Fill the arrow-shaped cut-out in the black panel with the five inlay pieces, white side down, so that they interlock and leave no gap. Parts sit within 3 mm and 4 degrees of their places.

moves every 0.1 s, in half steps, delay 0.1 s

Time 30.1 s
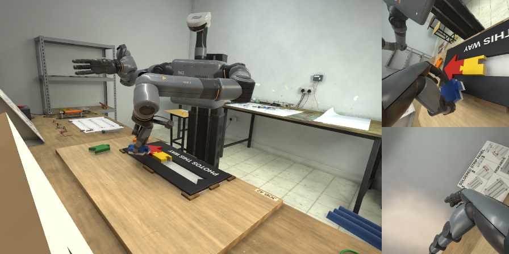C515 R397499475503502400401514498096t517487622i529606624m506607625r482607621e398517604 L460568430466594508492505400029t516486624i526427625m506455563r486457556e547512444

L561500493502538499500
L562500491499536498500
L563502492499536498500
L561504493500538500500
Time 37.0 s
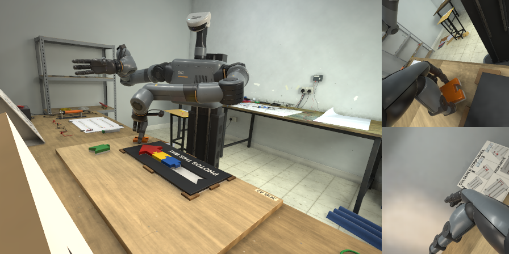C515 R397499475503502400401514498096t517487622i529606624m506607625r482607621e398517604 L445579489486599501518503402031t517489624i526427626m506456575r487460566e539515446

Lt501487499i499512497m500500497r500500497
L502498499t501486498i499512497
L502486496500498500500t501485498i499514497m500500497r500500497
L506474494500494500500m500500497r500500497
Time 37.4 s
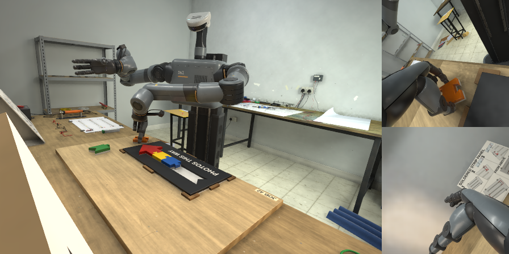C515 R397499475503502400401514498096t517487622i529606624m506607625r482607621e398517604 L446578488486599501519503402029t516487623i526427625m506456572r487460563e539515446

L511468487500486500500m500500497
L516466476500478500500t503486499m500500497r500500497e535474488
L523468468500472500500e548468487
L527472463500466500500m500500497r500499497
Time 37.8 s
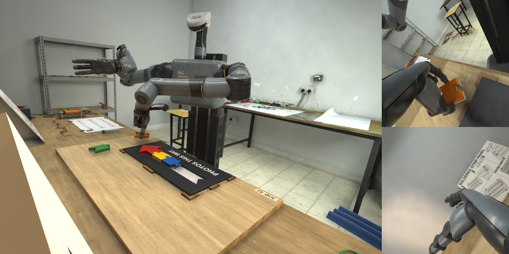C515 R397499475503502400401514498096t517487622i529606624m506607625r482607621e398517604 L449571483486599498534503406029t516487623i526427625m506456568r487460560e547509444

L528478462500464500500
L527482460500464500500m500500497r500499498
L527484460500464500500
L527486460500464500500
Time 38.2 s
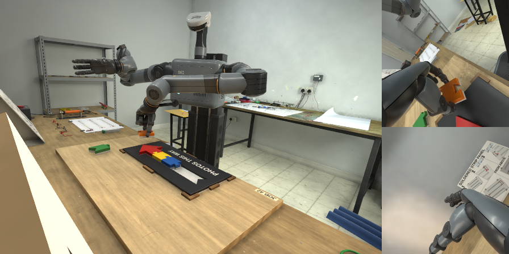C515 R397499475503502400401514498096t517487622i529606624m506607625r482607621e398517604 L455567474487599494558503419029t516487624i526427625m506456565r487459557e560505443

L527488460500464500500m500499499r500499499
L529490459500464500500
L529492459500466500500e546478507
L527492460500464500500
